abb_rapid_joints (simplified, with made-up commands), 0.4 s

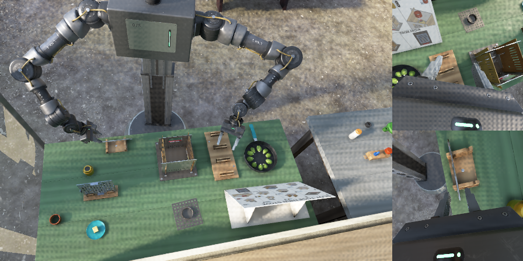R joints 53 51 -96 91 -42 6 -160, 397 -280 80, -9 49 -87, 98 19 0, 35. L joints 77 75 -109 121 -28 -28 -81, 477 392 257, 54 -18 -82, -32 -95 0, 70. Torso joints 944. Base. Camera 1062 110 1460, -48 9 -87, -1 99 11
T_ROB_R: MoveAbsJ [53.1,51.3,-96.3,90.5,-42.4,5.7,-159.7], v10, fine, tool0;
T_ROB_R: g_MoveTo 34.5;
T_ROB_L: MoveAbsJ [77.2,75.2,-108.7,121.1,-27.6,-28.4,-81.4], v10, fine, tool0;
T_ROB_L: g_MoveTo 70.1;
Set_torso [944.5];
Set_base [0.0,0.0,0.0];

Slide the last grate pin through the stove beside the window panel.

T_ROB_R: MoveAbsJ [49.6,47.8,-97.5,80.8,-38.9,9.1,-164.7], v150, fine, tool0;
